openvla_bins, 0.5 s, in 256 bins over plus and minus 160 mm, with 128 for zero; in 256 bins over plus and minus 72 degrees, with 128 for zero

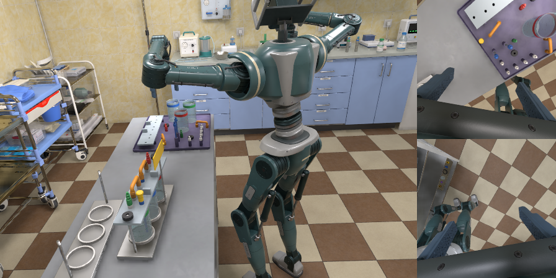R 427 -456 1676, 5 89 46, 75 -34 56, 110. L -191 -211 1365, 6 89 46, 75 -34 56, 110. Base. Camera 731, -5 -89 -46

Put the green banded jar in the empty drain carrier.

128 128 128 128 128 128 255 128 128 128 128 128 128 255 134 133 124
